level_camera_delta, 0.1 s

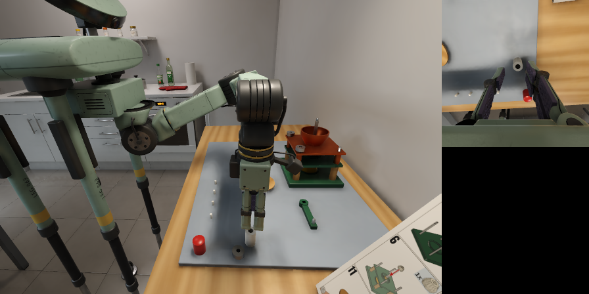R 56 328 328, 0 100 1, -16 1 -99, 42. Base. Camera 429, -2 45 89, 100 4 0

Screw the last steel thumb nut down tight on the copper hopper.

R474519471500470500500 B500500500
